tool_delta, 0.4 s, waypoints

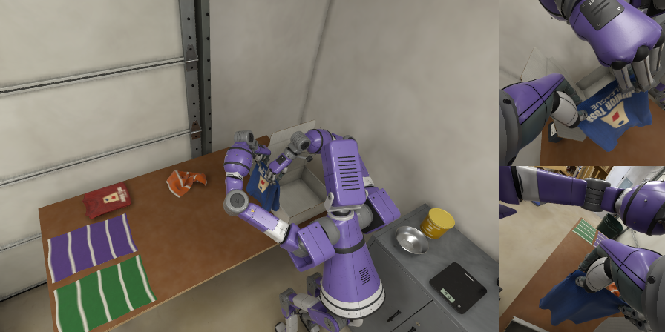R 204 1009 933, 0 100 0, -86 0 -50, 2, tips 16 42 123, 22 59 126, 5 59 126, -13 54 122. L 137 1009 1033, 0 100 0, -87 0 -50, 2, tips 15 -43 121, 16 -60 125, 4 -59 125, -13 -55 122. Base. Camera 1390, 5 70 71, 100 -8 0

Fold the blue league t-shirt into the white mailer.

R500499509500500500498t504533482i498475488m500487494r500498499 L500499509500500500498t505471484i504523490m501510496r501501500 B500500500
